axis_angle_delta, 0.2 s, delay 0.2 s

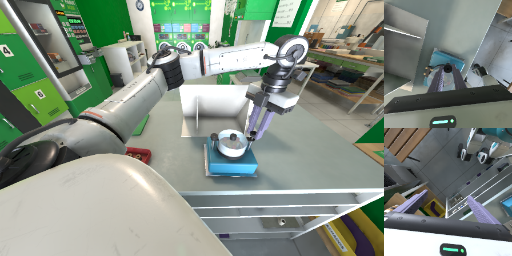R 397 -333 1138, 0 0 -100, 0 100 0, 128. L 533 173 1018, 0 0 -100, -24 -97 0, 26. Base. Head 48 39. Camera 127 64 1325, 52 58 -63, 74 -67 0

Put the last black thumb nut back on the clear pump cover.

right position: 0.0 0.0 0.0
left position: -0.1 0.0 -0.8; gripper: 1.8
base: 0.0 0.0 0.0
